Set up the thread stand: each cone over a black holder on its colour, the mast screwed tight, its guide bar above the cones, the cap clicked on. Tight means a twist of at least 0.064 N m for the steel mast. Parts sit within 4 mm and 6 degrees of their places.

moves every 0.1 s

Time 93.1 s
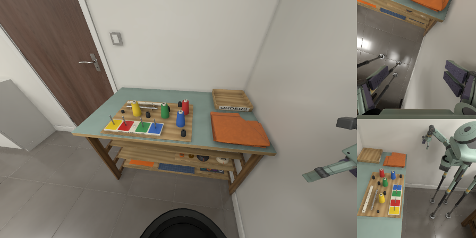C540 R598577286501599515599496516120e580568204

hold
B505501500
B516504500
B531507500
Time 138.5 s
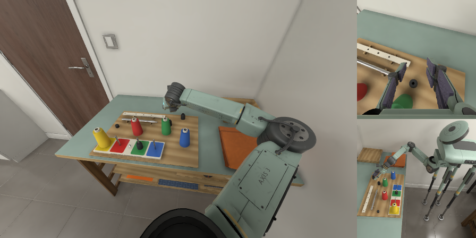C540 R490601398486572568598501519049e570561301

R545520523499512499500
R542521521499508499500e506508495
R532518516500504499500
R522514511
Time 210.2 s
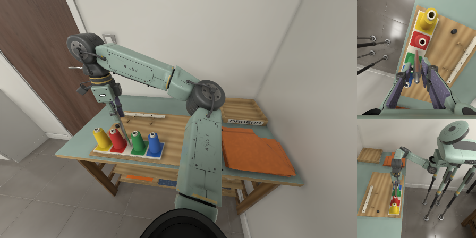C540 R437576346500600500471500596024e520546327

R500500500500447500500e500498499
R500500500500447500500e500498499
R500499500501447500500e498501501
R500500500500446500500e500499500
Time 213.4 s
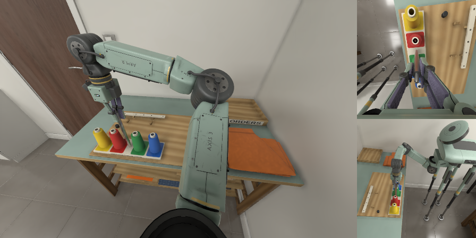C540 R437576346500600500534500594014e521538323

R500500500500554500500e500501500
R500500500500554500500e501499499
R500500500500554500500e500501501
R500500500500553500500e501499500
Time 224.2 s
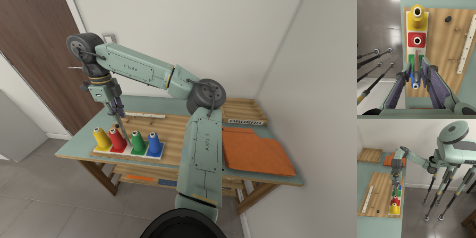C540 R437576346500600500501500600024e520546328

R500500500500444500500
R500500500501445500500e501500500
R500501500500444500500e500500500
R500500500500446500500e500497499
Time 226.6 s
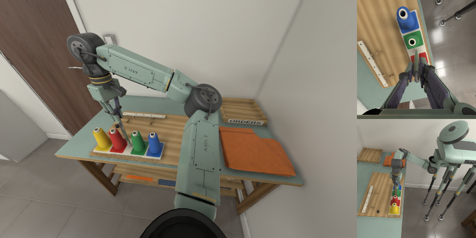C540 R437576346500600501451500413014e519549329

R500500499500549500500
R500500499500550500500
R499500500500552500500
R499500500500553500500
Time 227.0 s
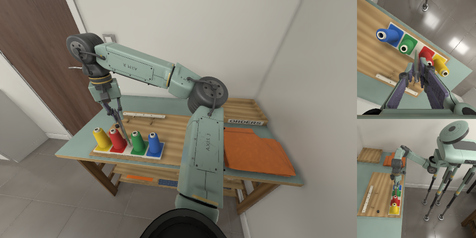C540 R437576346500600501405501468014e521543326

R500500500500553501500
R500500500500551501500
R499500500500550500500e502494496
R499500500500550500500e500499499
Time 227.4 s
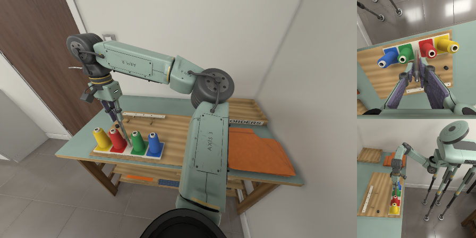C540 R437576346500600501410500544014e522537323

R499500500500552500500e500502501
R500500500500552501500e501500500
R500499500500552501500e500501501
R500499500500552500500e500500500
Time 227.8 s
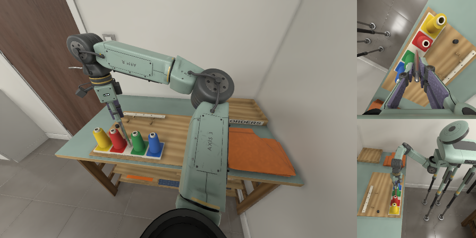C540 R437576346500600500466500594014e522538323

R499499500500552500500e499501501
R500499500500552500500e500499499
R500500500500552500500e500501500
R500500500500549500500
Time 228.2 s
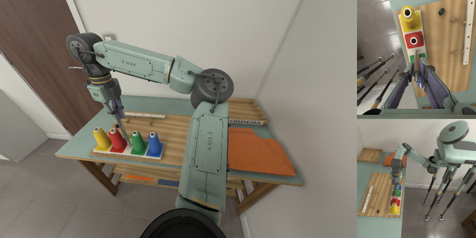C540 R437576346500600500541500591015e521538323

R500500500500531500500
hold
hold
hold
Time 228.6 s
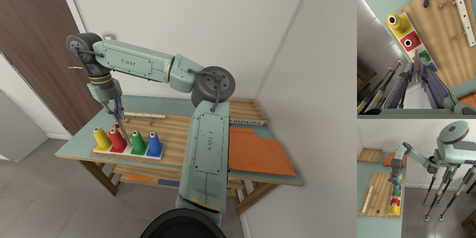C540 R437576346500600500564500576014e522536322

R500500500500500500516
hold
hold
hold
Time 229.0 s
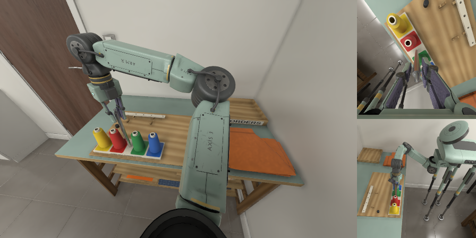C540 R437576346500600500565500576029e522536322

hold
hold
R500491500
R500475500
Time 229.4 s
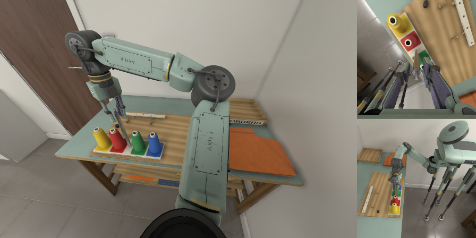C540 R437573346500600500564500577031e521535322

R500461500
R500453500
R500459509501498501515
R501472524502496503500
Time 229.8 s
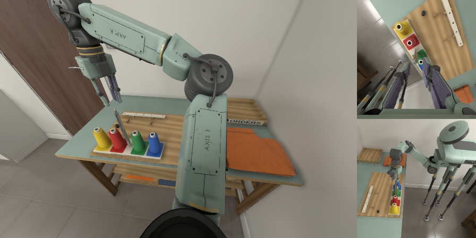C540 R437555349499600501563500578032e517529319

R503493537502493505500
R503512544503491507500
R503526544504490508500
R503531543504489508500
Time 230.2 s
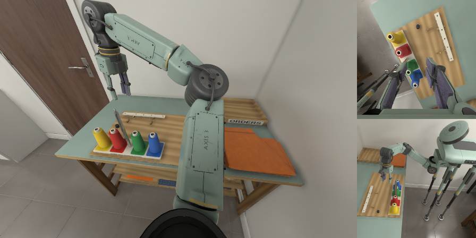C540 R439560367488599504551503586046e517535322

R503532540504489508500
R502534540504489509500
R502535538504490509500
R503537538505489509500
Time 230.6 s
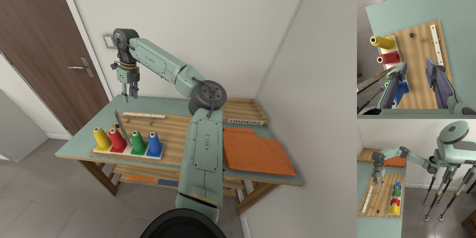C540 R440575384475597506536504593046e521547328

R503537537505489509500
R502538536504489508500
R501538534504490508500
R501540533504491508500
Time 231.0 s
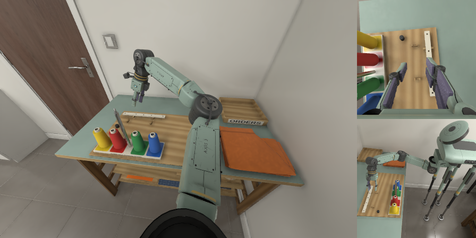C540 R441591399462592506521502598046e522560331

R502541532503492506500
R502542531502494504500
R501537524502497503500
R501531516
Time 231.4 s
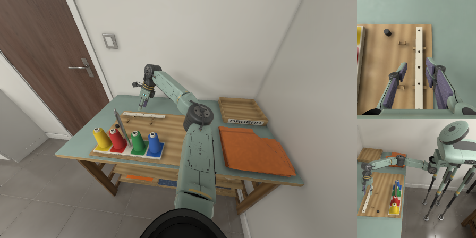C540 R442608411456590505513500599046e518571334

R501520508
R500510503
hold
hold
hold
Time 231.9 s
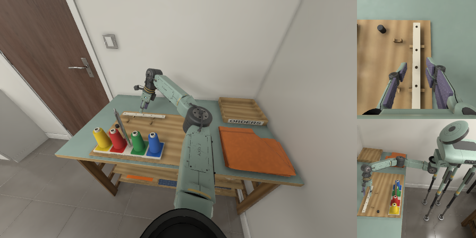C540 R442611412456590506513500599046e518574334

hold
R500511500
R500522499
R500527500
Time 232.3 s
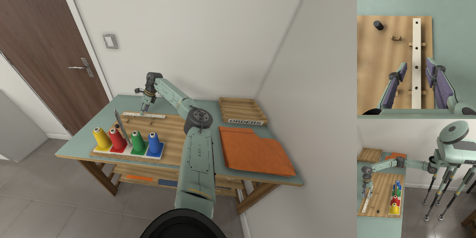C540 R442618412456590506513500599046e518576334

R500524500
R500514500
hold
hold
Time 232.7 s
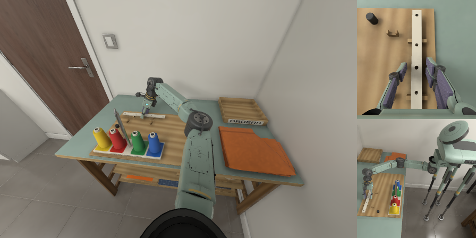C540 R442623412456590506513500599046e519580334

R500500500500501499470
R500500500
R500500500500500500500
hold
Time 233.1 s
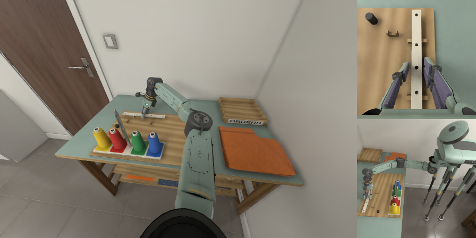C540 R442623412457590506514500599031e519580334

hold
hold
hold
hold
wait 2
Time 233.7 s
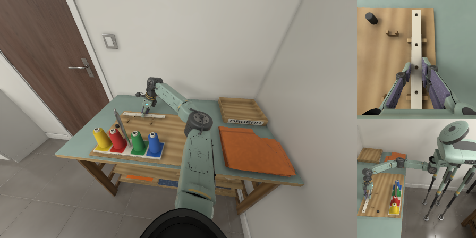C540 R442623412457590506514500599024e519580334

R500484497
R499467492
R499458482
R499458472
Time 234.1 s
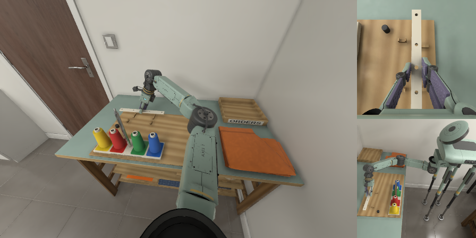C540 R442609406457590507514499599024e522574333

R499460468
R498460467
R497460465e512485495
R498461465e512485494
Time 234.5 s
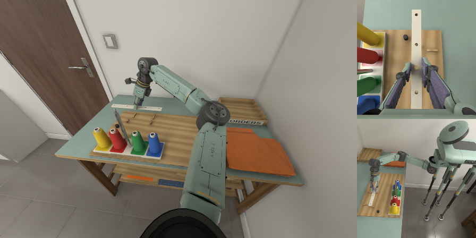C540 R441592392457590507514499599024e530567330

R498462465
R498461464
R498461463
R498462465
